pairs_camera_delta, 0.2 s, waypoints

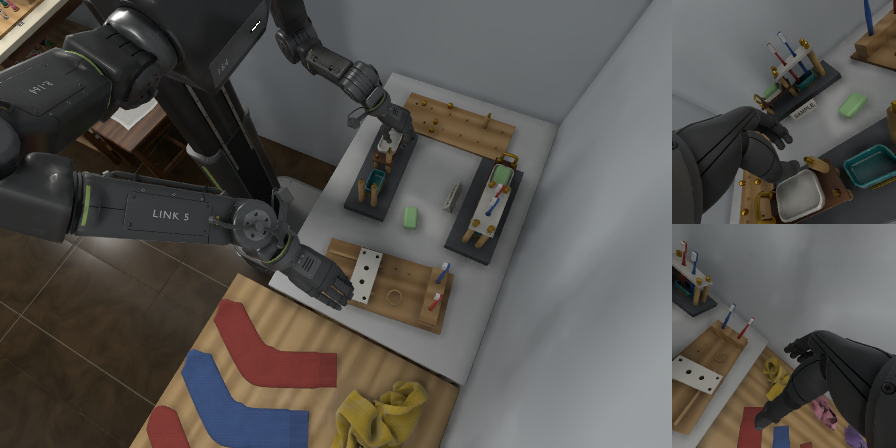R -21 95 662, 8 39 92, 88 40 -24, 81, tips 13 -10 103, 18 89 104, 3 90 105, -11 90 102, -24 88 86. L 157 -214 976, 10 38 92, -95 -24 20, 23, tips 13 -22 104, 20 -57 105, 5 -58 105, -8 -34 52, -18 -33 47. Base. Camera 978, -8 -39 -92

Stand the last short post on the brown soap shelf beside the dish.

R: position x=+0 y=+0 z=+0 rotation rx=+0.0 ry=-0.1 rz=+0.0 | L: position x=+52 y=-26 z=+9 rotation rx=+0.1 ry=+0.2 rz=+0.5 grip=+3 thumb thumb_x=+0 thumb_y=+2 thumb_z=+0 index index_x=+0 index_y=-2 index_z=+0 middle middle_x=+0 middle_y=+0 middle_z=+0 ring ring_x=+0 ring_y=+0 ring_z=+1 little little_x=+0 little_y=+0 little_z=+1 | base forward=+0 left=+0 turn_left=+0.0
